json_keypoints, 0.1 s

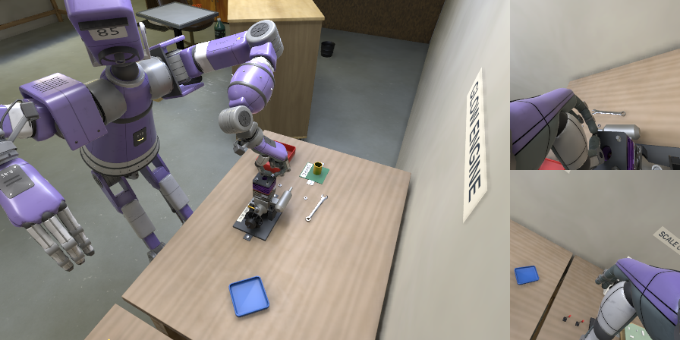R 446 -381 385, 0 0 -100, 100 0 0, 96, tips 15 -12 123, 21 106 124, 4 106 125, -13 107 122. L 505 133 157, 0 -1 -100, -72 -69 1, 0, tips 17 -35 106, 20 -55 108, 7 -45 64, -10 -42 57. Base. Camera 876 -425 796, -46 58 -68, 79 61 -1
{"right": {"points": [446.1, -381.0, 504.8, 388.2, -381.1, 384.7, 504.2, -381.1, 384.8], "thumb": [14.9, -12.0, 123.1], "index": [21.1, 105.6, 124.2], "middle": [3.9, 106.3, 125.3], "ring": [-12.5, 106.7, 121.6]}, "left": {"points": [505.2, 134.6, 277.4, 498.0, 125.9, 157.5, 512.5, 139.8, 157.3], "thumb": [16.9, -34.9, 105.7], "index": [20.1, -55.2, 108.0], "middle": [6.8, -44.8, 63.8], "ring": [-9.9, -42.3, 56.6]}, "base": [0.0, 0.0, 0.000]}

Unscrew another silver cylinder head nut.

{"right": {"points": [446.9, -381.1, 504.8, 389.0, -381.1, 384.7, 505.0, -381.2, 384.8]}, "left": {"points": [504.6, 133.3, 275.5, 501.9, 122.6, 155.5, 507.8, 142.2, 155.4], "thumb": [18.1, -42.3, 102.3], "index": [20.8, -46.3, 102.3], "middle": [6.8, -44.8, 62.8], "ring": [-9.9, -43.3, 55.6]}, "base": [0.1, 0.2, 0.000]}
